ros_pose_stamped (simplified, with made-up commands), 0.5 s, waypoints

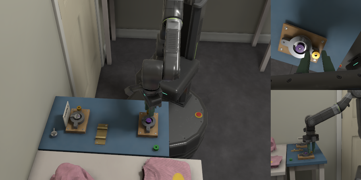R 480 137 829, 0 -1 -100, -58 -81 1, 27. Base. Camera 1190 514 1792, -58 -37 -72, -53 85 0
pose: {position: {x: 0.4795, y: 0.1374, z: 0.8292}, orientation: {x: 0.952, y: -0.305, z: -0.001, w: 0.003}}
gripper: {position: 0.0271}
base: {forward: 0.0000, left: 0.0000, turn_left: 0.000}

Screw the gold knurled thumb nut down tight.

pose: {position: {x: 0.4798, y: 0.1377, z: 0.8292}, orientation: {x: 0.950, y: -0.313, z: 0.000, w: 0.002}}
gripper: {position: 0.0001}
base: {forward: -0.0001, left: 0.0001, turn_left: 0.000}
